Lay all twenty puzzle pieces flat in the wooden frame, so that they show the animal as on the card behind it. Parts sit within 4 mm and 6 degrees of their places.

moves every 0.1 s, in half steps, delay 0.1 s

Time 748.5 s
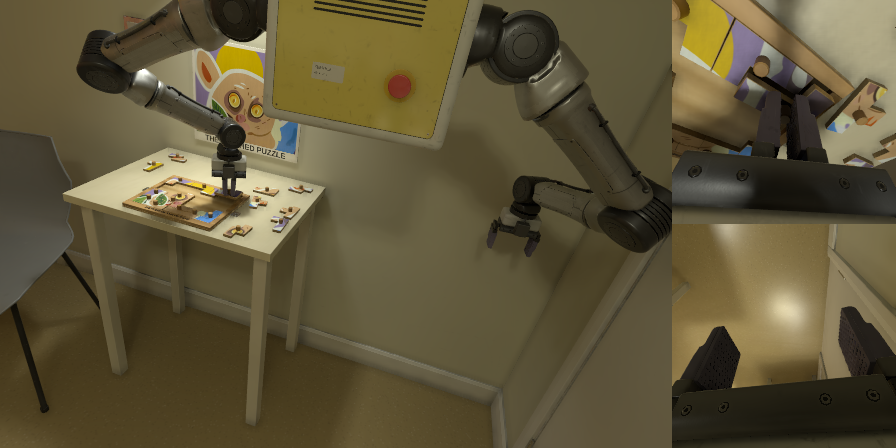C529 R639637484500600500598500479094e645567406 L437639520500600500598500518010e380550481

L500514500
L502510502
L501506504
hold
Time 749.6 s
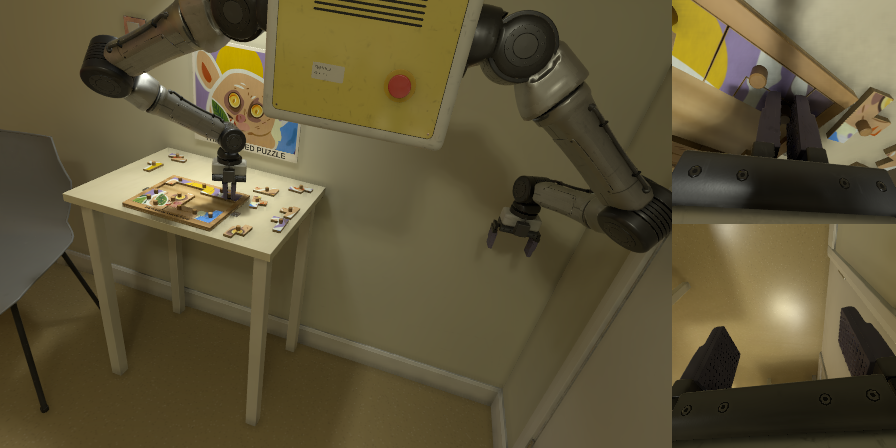C529 R639637484500600500598500479094e645567406 L437642521500600500598500518016e381551481

hold
L500490500
L500474500
L509464496500504500505
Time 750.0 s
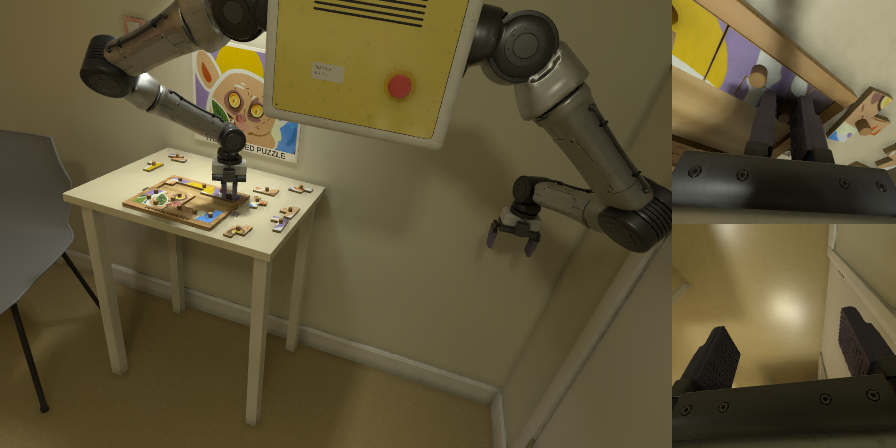C529 R639637484500600500598500479094e645567406 L437640521500600500598500518017e380550481

L526462483500514500500
L553470465500530502500
L582484447500546502500
L601494437500554500500
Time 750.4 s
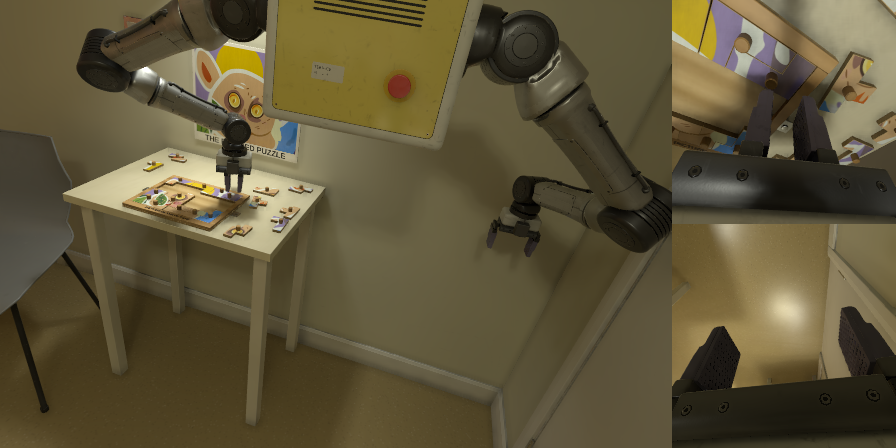C529 R639637484500600500598500479094e645567406 L445633515500600500600500502022e381552482

L605498434500558498500
L604502433500558500500
L604508433500558500500e565570519
L588514446500548500500
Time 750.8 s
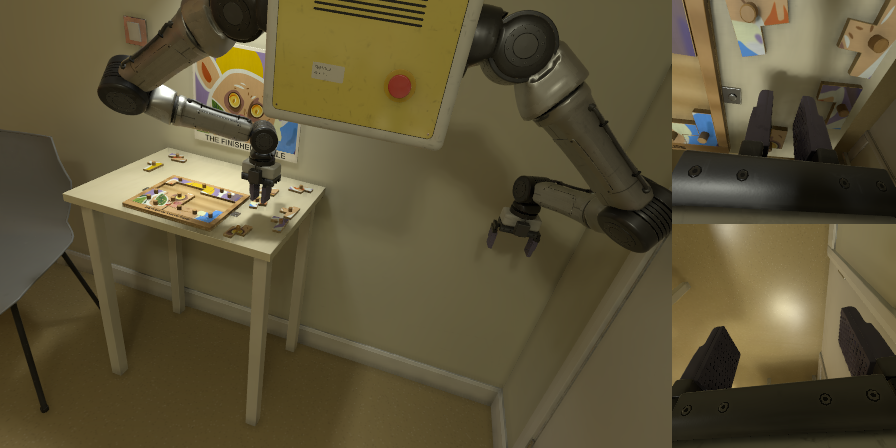C529 R639637484500600500598500479094e645567406 L468633501500600500591500459022e393566484

L558520464500532500500
L527518482498516500500
L508508492498506500500
hold
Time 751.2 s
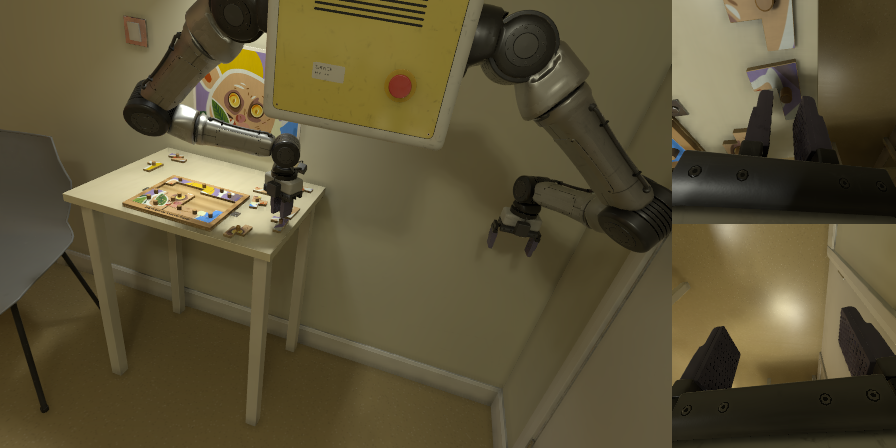C529 R639637484500600500598500479094e645567406 L479637494500600500581500441022e399573486

hold
L500516500
L500532502
L500532500
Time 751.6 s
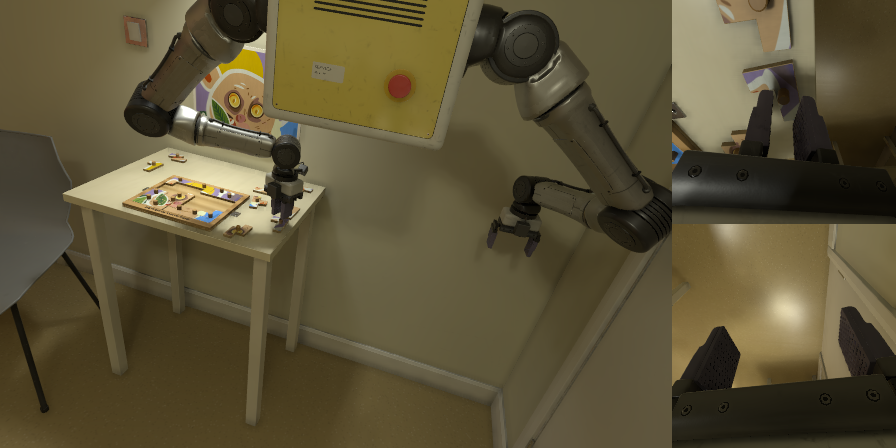C529 R639637484500600500598500479094e645567406 L479639494500600500581500441022e400574485

L500522500
L498512500
hold
hold
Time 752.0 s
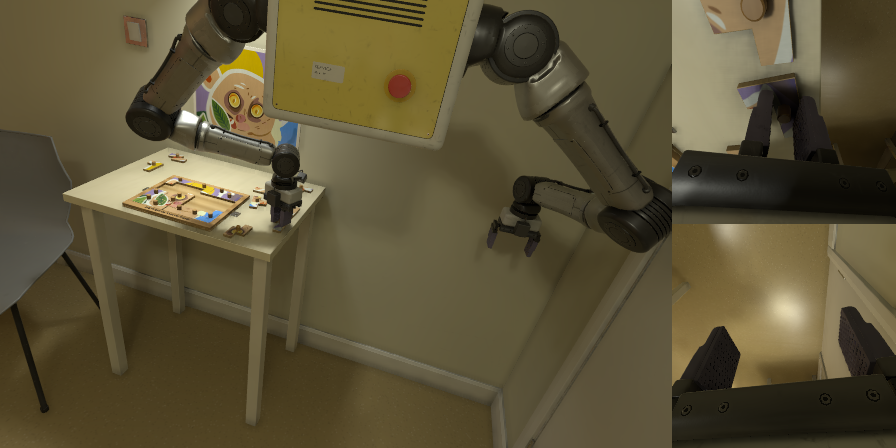C529 R639637484500600500598500479094e645567406 L479643494500600500581500441022e401574484

L500500500500500500478
hold
hold
hold
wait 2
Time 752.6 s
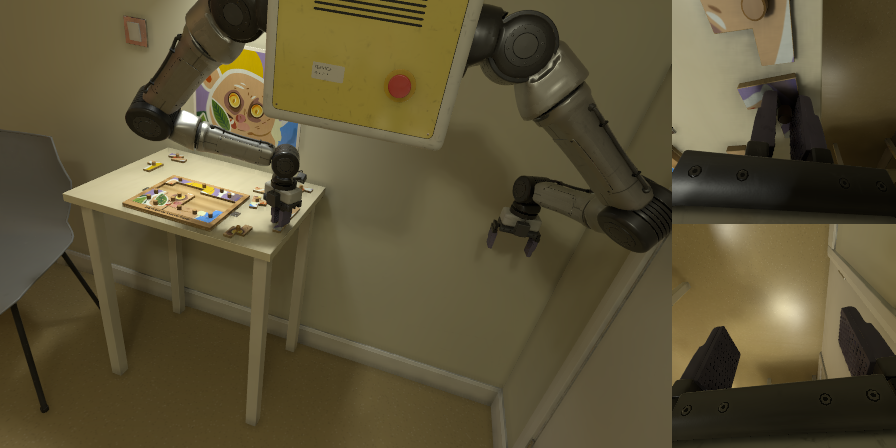C529 R639637484500600500598500479094e645567406 L479643494500600500581500441011e401574484

L500496500
L500484500
L498470502
L487458505
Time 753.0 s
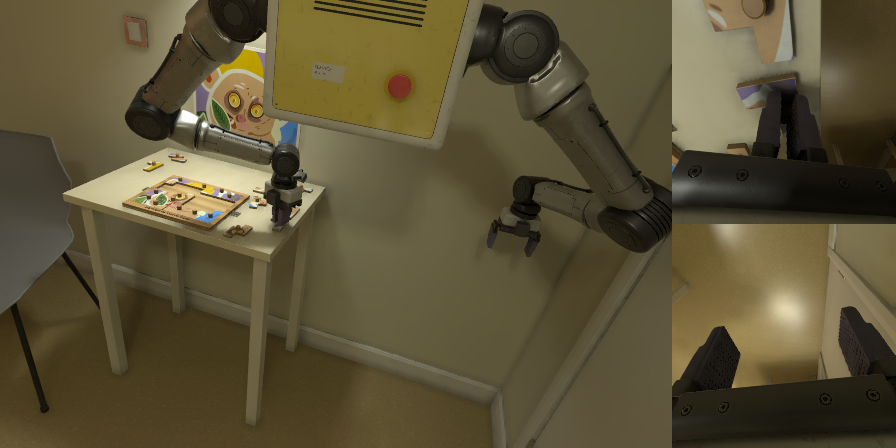C529 R639637484500600500598500479094e645567406 L479641494500600500581500441010e400573485

L471452512500502500500
L446464520
L428482527500502500500
L420494529500502500500
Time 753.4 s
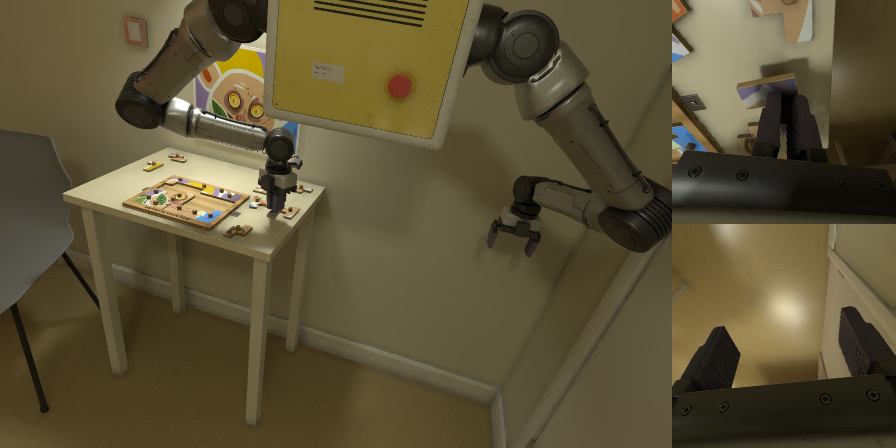C529 R639637484500600500598500479094e645567406 L470632497500600500580500440010e390563485

L418498528500502500500
L420500529500502500500
L420502529500502500500
L420502529500504500500
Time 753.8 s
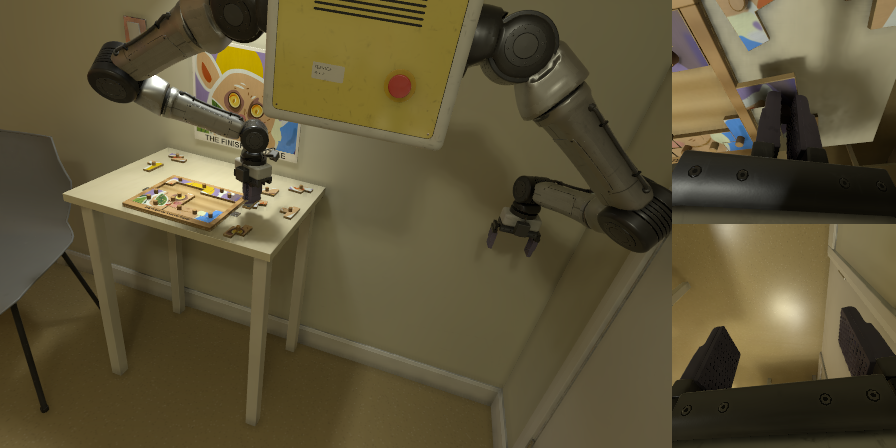C529 R639637484500600500598500479094e645567406 L452632503500600500579500439010e380549482

L422504527
L442510520
L467514511
L488522506
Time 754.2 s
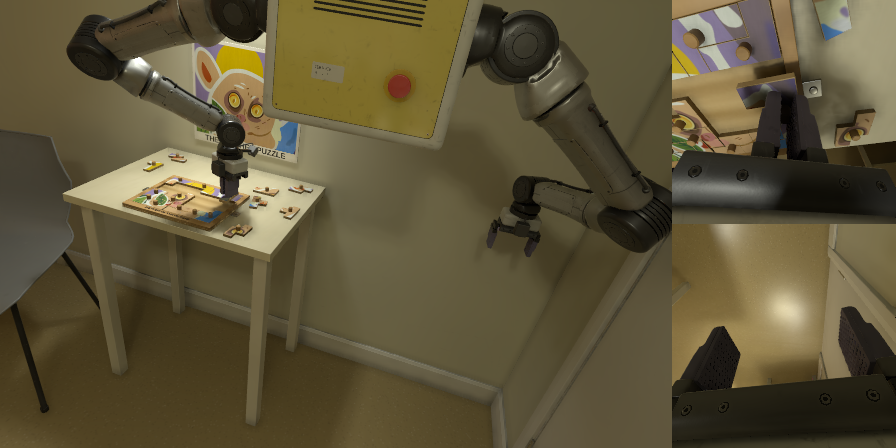C529 R639637484500600500598500479094e645567406 L438634508500600500578500437010e376542480

L498526502
L500520500
L500510500
hold
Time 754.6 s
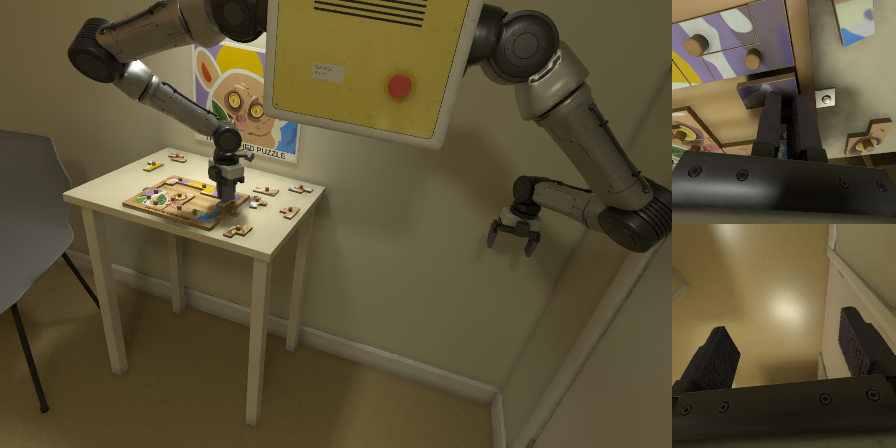C529 R639637484500600500598500479094e645567406 L437638509500600500578500437010e377544480

hold
hold
L500500498500502500500
L500502498
L500506500
